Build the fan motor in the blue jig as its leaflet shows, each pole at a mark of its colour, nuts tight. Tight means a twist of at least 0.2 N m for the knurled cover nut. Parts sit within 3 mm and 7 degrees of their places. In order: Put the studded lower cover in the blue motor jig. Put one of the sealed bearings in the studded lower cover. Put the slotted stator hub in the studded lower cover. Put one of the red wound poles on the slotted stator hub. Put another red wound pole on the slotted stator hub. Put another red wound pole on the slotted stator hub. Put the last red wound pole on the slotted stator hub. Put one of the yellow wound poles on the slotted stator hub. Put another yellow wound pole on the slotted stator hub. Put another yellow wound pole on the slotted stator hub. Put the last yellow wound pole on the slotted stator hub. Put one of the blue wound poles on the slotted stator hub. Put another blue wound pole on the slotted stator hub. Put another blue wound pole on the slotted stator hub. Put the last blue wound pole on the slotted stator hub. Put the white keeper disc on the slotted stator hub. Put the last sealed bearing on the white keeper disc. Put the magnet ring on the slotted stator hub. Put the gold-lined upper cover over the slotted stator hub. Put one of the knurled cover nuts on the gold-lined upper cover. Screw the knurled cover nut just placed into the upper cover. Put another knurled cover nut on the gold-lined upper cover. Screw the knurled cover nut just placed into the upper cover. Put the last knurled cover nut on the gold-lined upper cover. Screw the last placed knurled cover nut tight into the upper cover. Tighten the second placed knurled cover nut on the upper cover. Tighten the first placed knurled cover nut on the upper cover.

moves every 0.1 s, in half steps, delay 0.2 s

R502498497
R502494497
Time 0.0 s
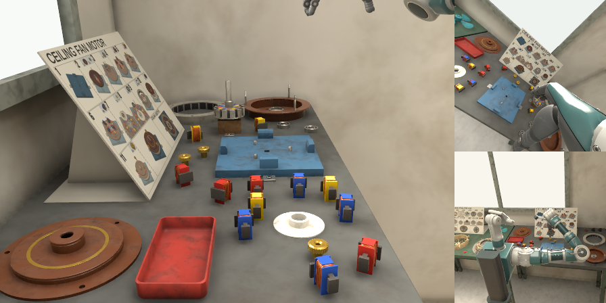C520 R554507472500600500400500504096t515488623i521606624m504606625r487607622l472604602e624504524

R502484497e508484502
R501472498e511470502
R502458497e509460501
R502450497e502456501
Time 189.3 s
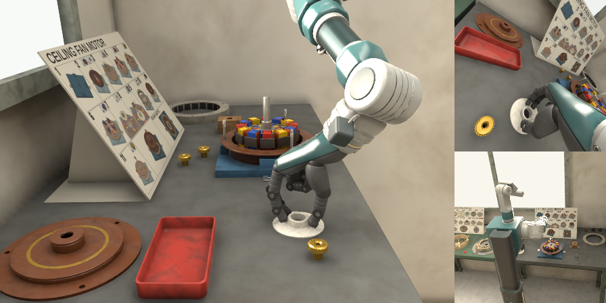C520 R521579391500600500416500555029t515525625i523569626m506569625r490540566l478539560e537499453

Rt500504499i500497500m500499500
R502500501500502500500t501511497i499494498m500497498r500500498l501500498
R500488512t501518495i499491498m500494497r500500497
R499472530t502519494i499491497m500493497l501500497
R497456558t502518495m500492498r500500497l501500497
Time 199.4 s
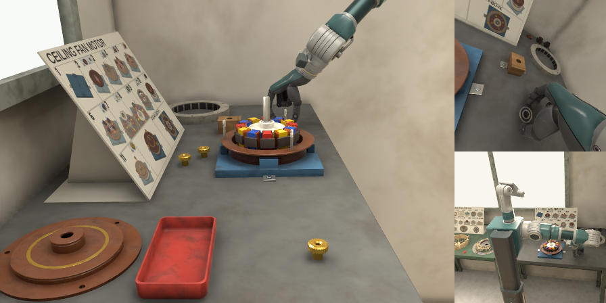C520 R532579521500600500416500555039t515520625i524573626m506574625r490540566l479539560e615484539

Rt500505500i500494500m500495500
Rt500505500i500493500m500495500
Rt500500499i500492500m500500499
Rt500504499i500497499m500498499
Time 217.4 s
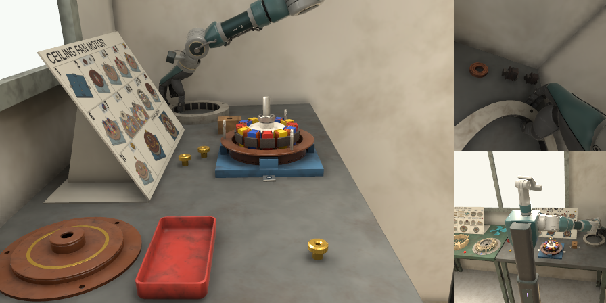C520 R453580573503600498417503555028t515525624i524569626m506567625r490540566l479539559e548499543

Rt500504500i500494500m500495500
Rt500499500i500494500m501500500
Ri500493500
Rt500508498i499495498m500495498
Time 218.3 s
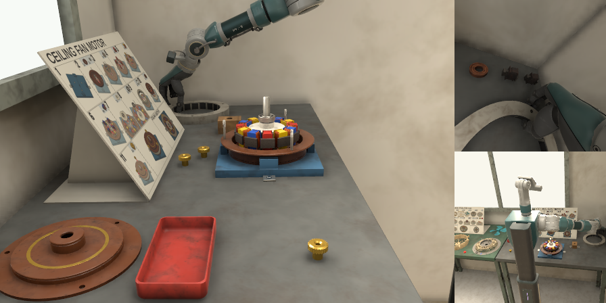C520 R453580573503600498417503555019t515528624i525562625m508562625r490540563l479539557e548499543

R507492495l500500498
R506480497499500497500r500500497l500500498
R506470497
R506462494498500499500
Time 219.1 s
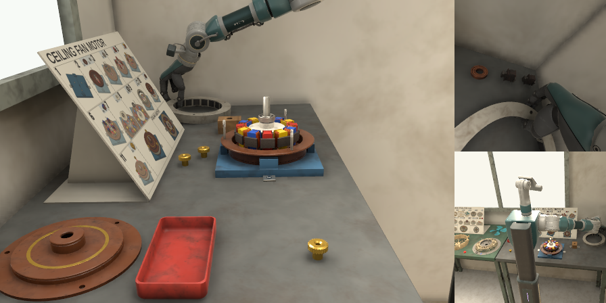C520 R455574572504600497417505555019t515527625i523561625m509561624r490541558l479540552e551495546

R506468494
R505468496
R505466496499500495500i497482493r500501499l500501500
R502464497497500494500
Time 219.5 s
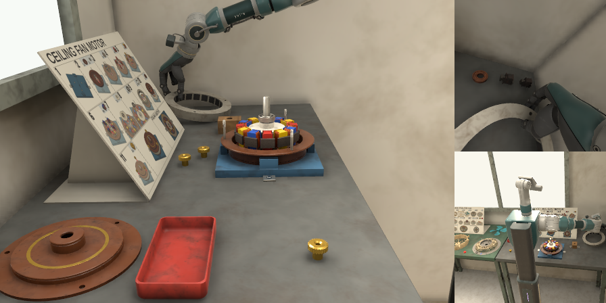C520 R455569572505600496417506555020t515526625i524560625m509562624r490542557l478541551e552493548

R502466497
R504472498
R505480496
hold
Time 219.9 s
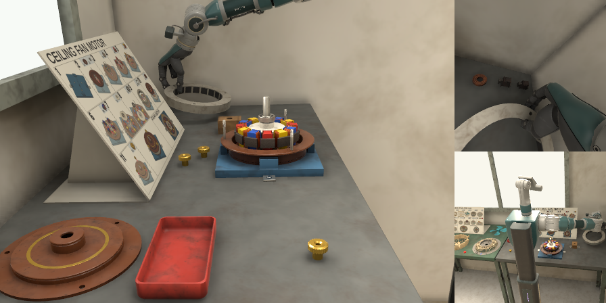C520 R455563571506600496417507555020t515526625i524560625m509562624r490542556l478542551e553491549

hold
hold
R506482490497498494500
R511470481
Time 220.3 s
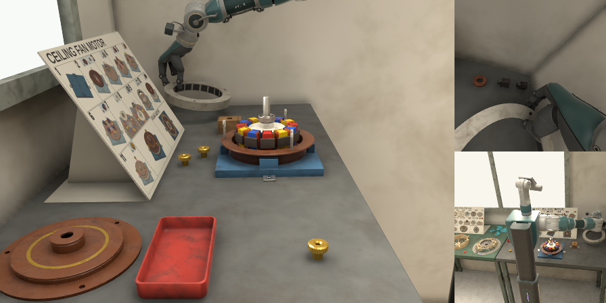C520 R455562571506600496417507555020t515526625i524560625m509562624r490542556l478542551e554490550

R516464463498496496500t506545478i497483493r500501500
R522468450498494496500
R526470439497492494500
R527468433497492494500
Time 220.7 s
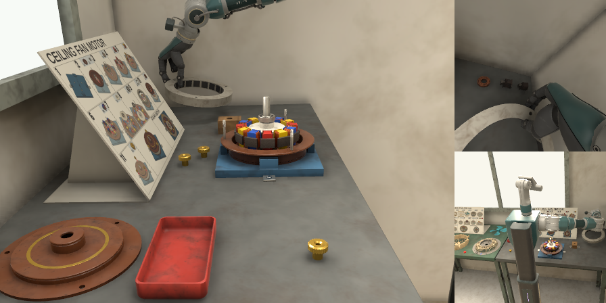C520 R457558567506600496415507553020t515526625i523561625m509562625r490543556l478542551e558488552

R530466427498490496500
R530468427498490496500
R530470427496490495500
R527472428497490494500
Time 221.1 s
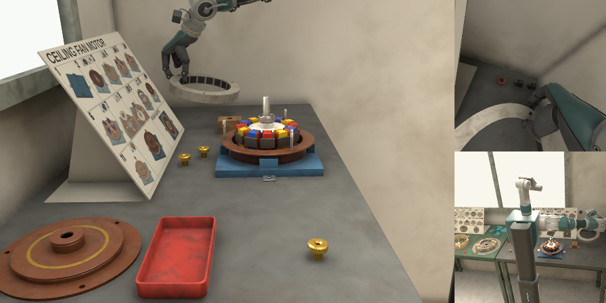C520 R462552553506600497412507547020t515526625i523561625m509562625r490543556l478542551e563485556

R527470428497490494500
R528470426496490495500
R530470427496490495500
R529472429499492495500
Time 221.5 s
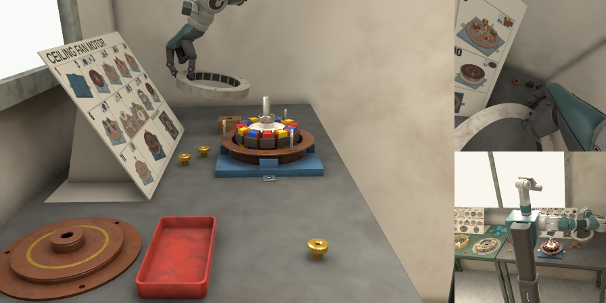C520 R467548540507600497409507542020t515526625i523561625m509562625r490543556l478542551e565484557

R527472428499492495500
R528472426499490495500
R527470428497490494500
R529470429497490494500
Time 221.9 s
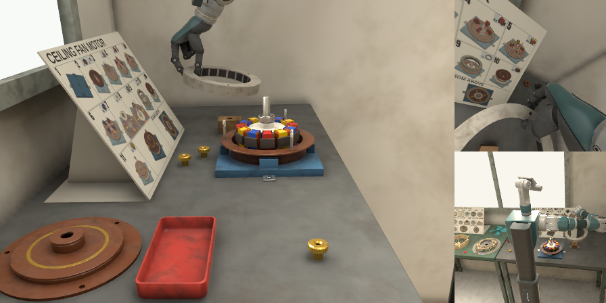C520 R473543524507600497407507535020t515526625i523561625m509562625r490543556l478542551e566483557

R529470429498490496500
R527472428498490496500t506545477i498484494
R527472428499490495500
R528472426499490495500
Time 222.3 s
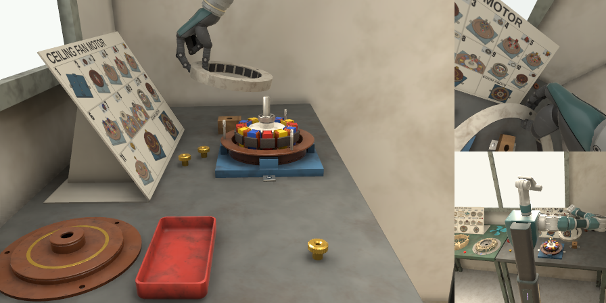C520 R479538509506600497404507528020t516526625i523561625m509562625r490543556l478542551e564484556

R528472426499490495500
R528476426499490495500
R530484427499490495500
R530494427499490495500
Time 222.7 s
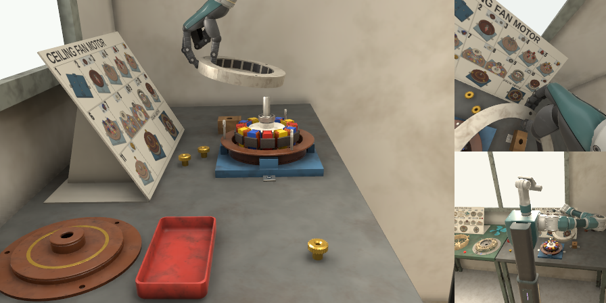C520 R484533494507600498402507521020t516526625i523561625m509562625r490543556l478542551e558485554

R530500427499490495500
R527506428499490495500
R526516434500490493500
R525524441500492493500
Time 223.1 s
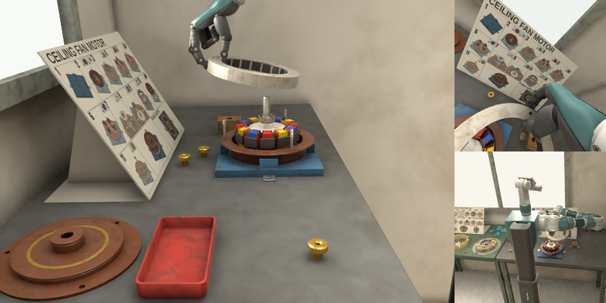C520 R489533481506600498401507515020t516526625i523561625m509562625r490543556l478542551e553488550

R523528448500494493500
R518526460500494496500
R510526474500496496500
R507528488
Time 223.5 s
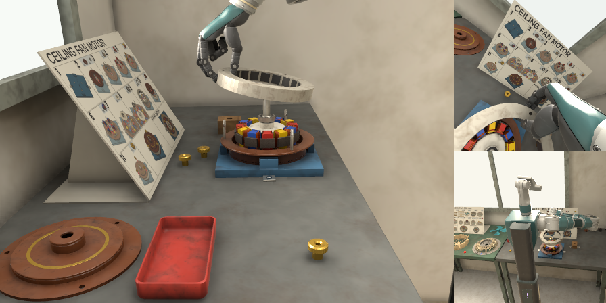C520 R494538469508600498401508509020t516526625i523561625m509562625r490543556l478542551e547493544

R504520498i498485495m496478490
R503508499
R501500498
R502498497i497486495m494475487
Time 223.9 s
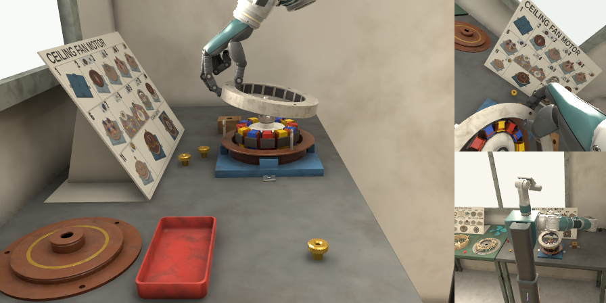C520 R495545466507600499401508507021t516526625i524561625m511562625r490543556l478542551e546497542

hold
Rt509545477m495476487
R501494498t509545476i498485494m500481491
Ri498483493m501484493
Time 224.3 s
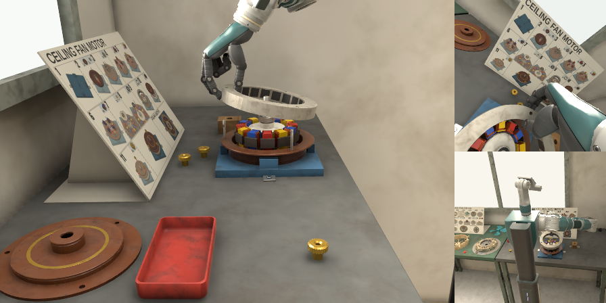C520 R495546466508600499401508507020t515526625i524562626m504561624r490543556l478542551e546497542

hold
Rt500544477m500484493
hold
R501494498
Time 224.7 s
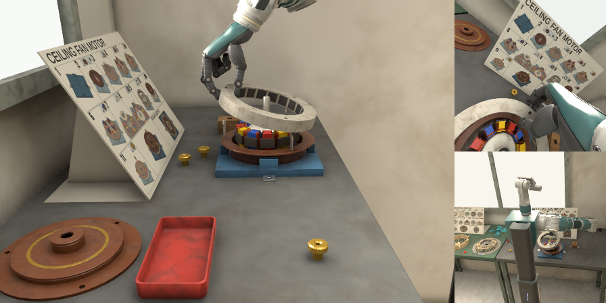C520 R495546466508600499401508507020t520527625i525564625m505561625r490543556l478542551e546497542

hold
hold
hold
R503494499t500544477i496482494
R503494499500498496500
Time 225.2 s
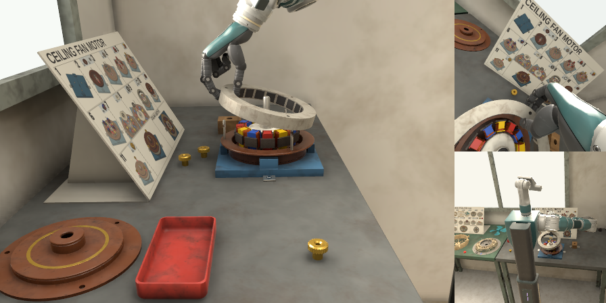C520 R495546466508600499401508507020t519527625i525564625m504561625r490543556l478542551e546497542

R504496498500496496500
R504496498499494495500
R505496499499492495500t501544477i497480493
R504496500499490495500
R505498499499490495500
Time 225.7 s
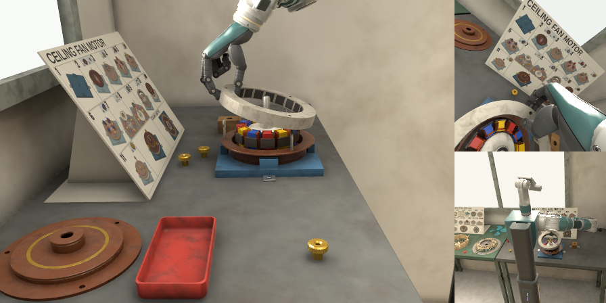C520 R495546466508600499400508504020t517527625i524564626m504562625r490543556l478542551e547496543

R504498498499492495500
R504496498500492496500t501544477i497481494m501482492
R503496499500492496500
hold
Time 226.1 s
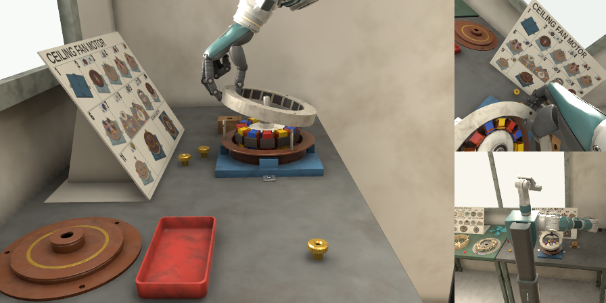C520 R496547466508600499400508498020t516527624i525563625m504562625r490543556l478542551e548496544

R504496498500498496500
hold
hold
hold
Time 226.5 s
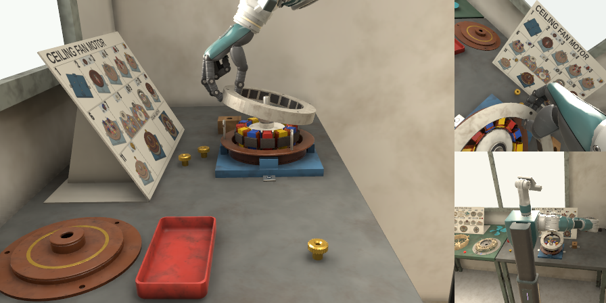C520 R496547466508600499400508494020t514528624i525563626m503563625r490543556l478542551e549495545

R503494499501500494500
R501494498501502494500
R501494498500504496500
R502494497500506496500t503543477m502480491
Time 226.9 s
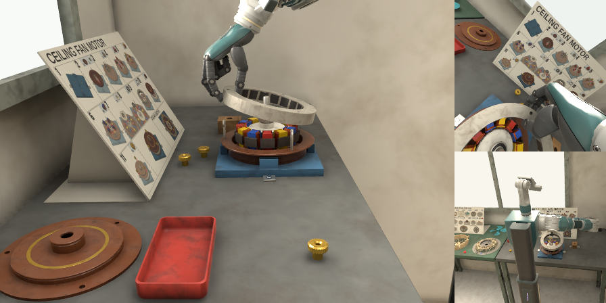C520 R496547466508600500400508494020t514528624i525563626m503563625r490543556l478542551e549496545

R502496497501506494500
R502496497501508494500
R502496497500508496500
R502496497502508497500
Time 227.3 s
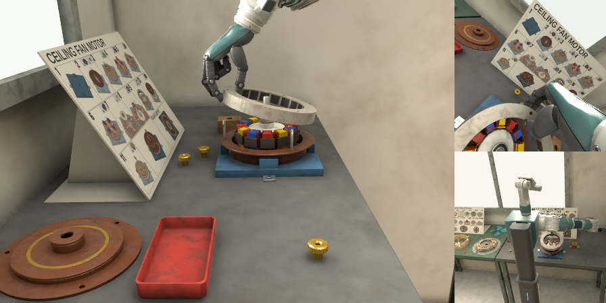C520 R496547466508600499400508498020t514527624i526562626m506563625r490543556l478542551e548496544

R502494497503508495500
R502494497501506494500
R502494497500504496500t507544478i496484494m498478490
hold
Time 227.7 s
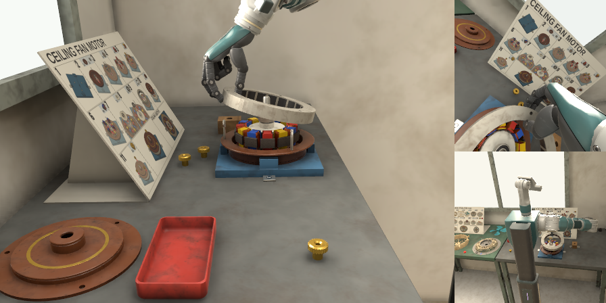C520 R496547466508600499400508504020t511527624i526561626m507564625r490543556l478542551e547497543

hold
R501496498501502494500t509544478m502479491
R501496498501504494500t508544477i496482493
R502494497500504496500
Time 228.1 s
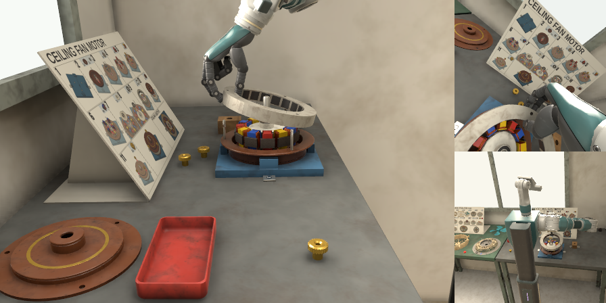C520 R496547466508600499400508505021t512527624i525562626m502563625r490543556l478542551e547497543

R502494497502506497500
R504494498503508495500
R502496497501510494500
R501494498501510494500
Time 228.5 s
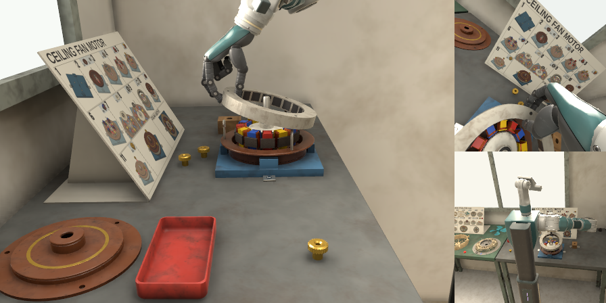C520 R496547466508600499401508510021t513527624i525562626m505563625r490543556l478542551e546498542

R501494498501510494500
R501494498502508497500
R502496497502508497500
hold
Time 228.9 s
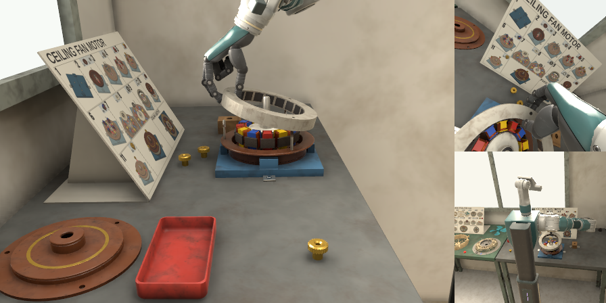C520 R496547466508600499402509516021t513527624i525562626m505563625r490543556l478542551e545499540

hold
R501494498499502495500
hold
Rt508545477i496481493
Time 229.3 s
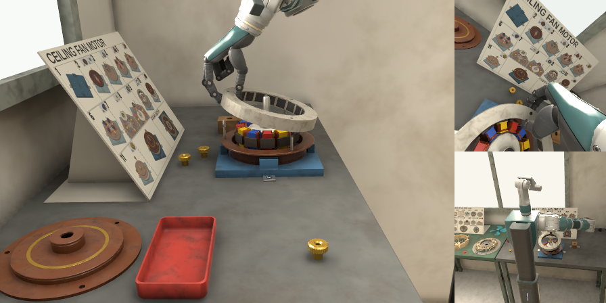C520 R496548465508600500402508519021t513527624i525562626m505563625r490543556l478542551e544499539

hold
hold
R504494498
R504494498500498496500
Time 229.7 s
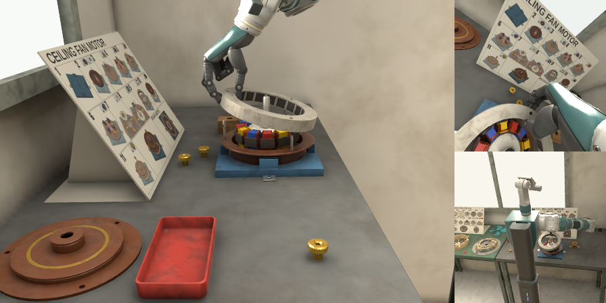C520 R495548465508600499402508520021t514527624i526562626m506563625r490543556l478542551e544499539

R503494499500496496500
R503494499500494496500
R504492498500492496500i495480492
R504492498500492496500
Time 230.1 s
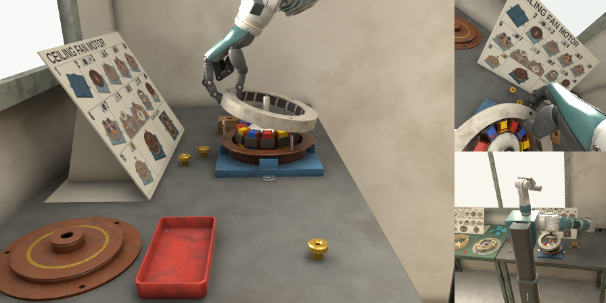C520 R496547466508600500402508518021t515527624i526562626m505563625r490543556l478542551e544499540

R502492497500492496500
R501494498500494496500
R503494499500494496500
hold
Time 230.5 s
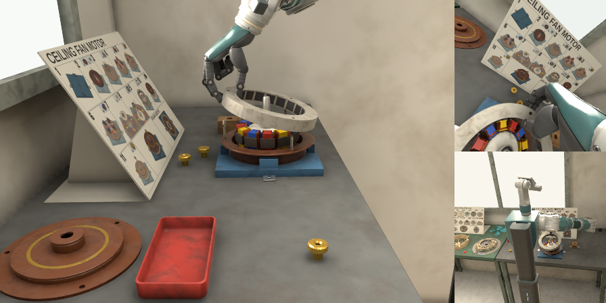C520 R496547466508600500401508512021t515527624i526562626m506563625r490543556l478542551e545498541

hold
R502494497
hold
hold
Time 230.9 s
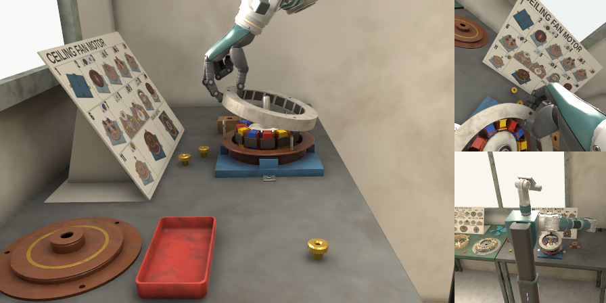C520 R496547466508600501401508511021t515527624i526562626m506563625r490543556l478542551e545498541

R503490499
R503484499499500495500
R503484499499496495500
R501488498499492495500
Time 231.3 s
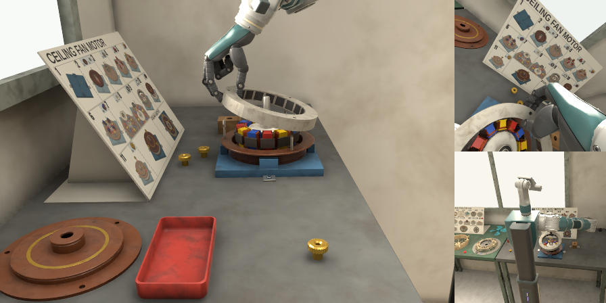C520 R496546466508600500401508511021t515527624i526562626m506563625r490543556l478542551e545497541

R501492498499494495500t507545476i494479491
hold
hold
hold
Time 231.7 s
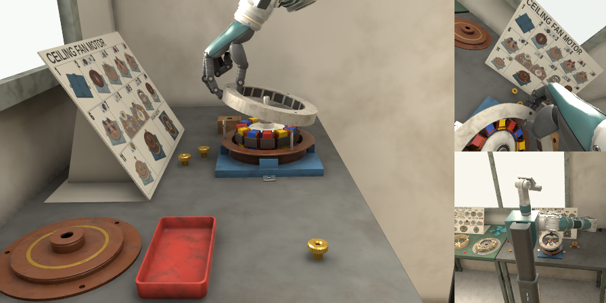C520 R496545466509600500401509507021t515527624i524563626m505563625r490543556l478542551e546497542

hold
R504500498498490496500i497478492m500483492
R504506498496482495500
R504506498496484495500
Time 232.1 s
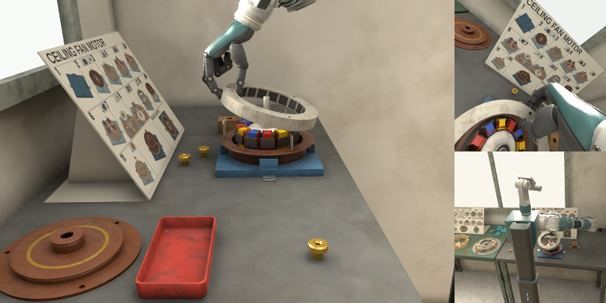C520 R496546466508600500400508504021t519527625i524563626m505561625r490543556l478542551e547496543

R501502498t502546476
R502500497
R502500497500502493500
R498508496499500486500
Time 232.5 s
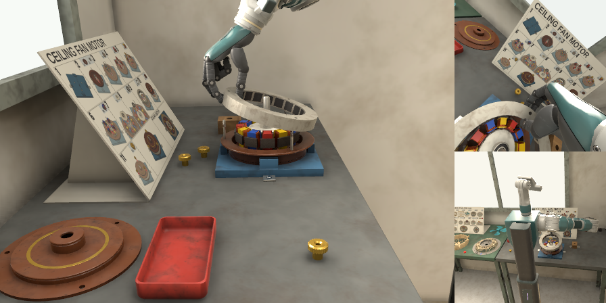C520 R496548466508600499400508497021t517527625i525563626m505562625r490543556l478542551e549496544

R492514498499500481500
R489518498500500477500
R491518499500500477500
R497508498500500484500
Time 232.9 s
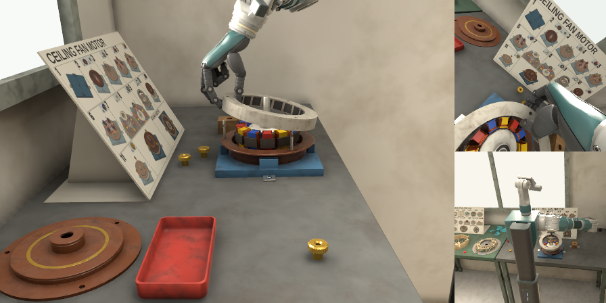C520 R495551466518598498402518497021t517527625i525563626m505562625r490543556l478542551e547497543

R501498498t503545476m500481492
hold
hold
hold
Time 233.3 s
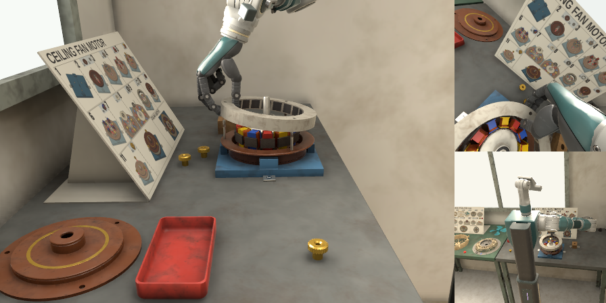C520 R494553466522597498403522497021t516527624i525563626m504562625r490543556l478542551e546497542

R503498499503502495500
hold
R501502498503502490500
R498506499503500488500
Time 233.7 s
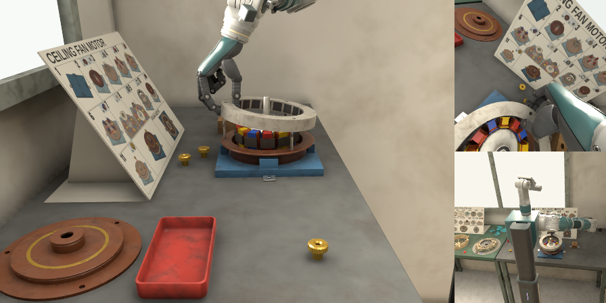C520 R494554466522597499403522499021t516527624i525563626m504562625r490543556l478542551e545497541

R498506499501500487500
R498506499500500488500
R498504499500500488500
R501504498500500488500t502545476i495477491m501481491
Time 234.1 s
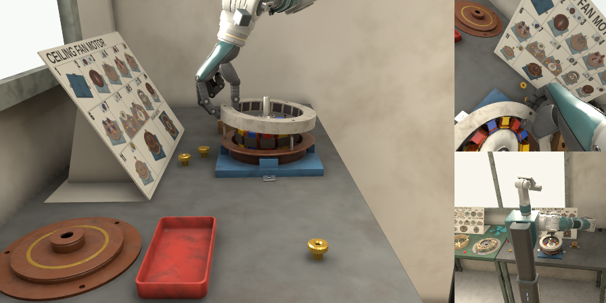C520 R494556466528596499404528499021t516527624i525563626m504562625r490543556l478542551e544498540

R501500498
R501502498501500491500
R499504497500500488500i499478492m500482492
R499506497500500488500
